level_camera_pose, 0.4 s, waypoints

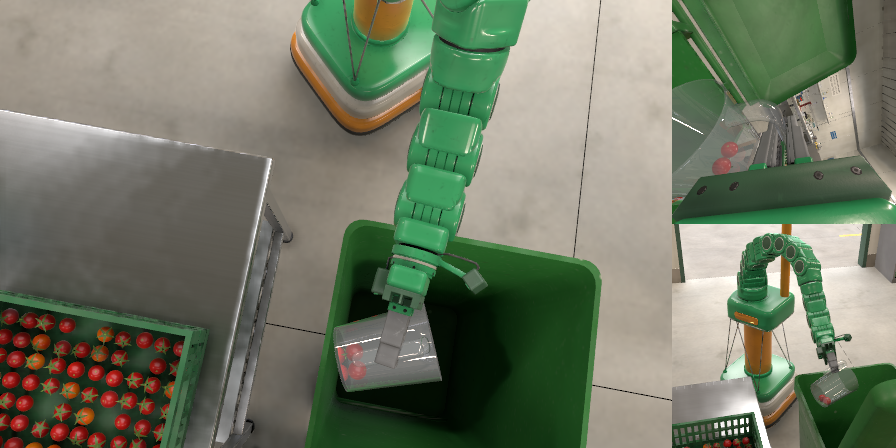R 75 730 -56, -29 6 -96, -22 -98 1, 13. Camera 983, 0 98 17, 100 0 0
R519682236471506404478402501013

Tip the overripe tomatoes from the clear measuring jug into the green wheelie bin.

R528681237473497404499400504000
